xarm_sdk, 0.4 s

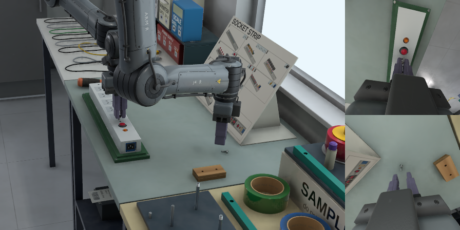R 351 -97 47, 0 0 -100, -51 -86 0, 24. L 98 59 82, 0 0 -100, -100 1 0, 7. Base. Camera -280 -1317 786, 33 83 -44, 94 -34 5
right.set_servo_cartesian([351.4, -96.7, 47.1, 179.8, -0.1, -30.9])
right.set_gripper_position(218)
left.set_servo_cartesian([98.4, 59.2, 81.8, -179.8, 0.1, -90.4])
left.set_gripper_position(64)
base.move(0.0, 0.0, 0.0)

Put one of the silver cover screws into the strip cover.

right.set_servo_cartesian([351.5, -97.1, 47.2, 179.8, -0.1, -30.9])
left.set_servo_cartesian([99.0, 58.3, 75.8, -179.8, 0.0, -90.3])
left.set_gripper_position(3)
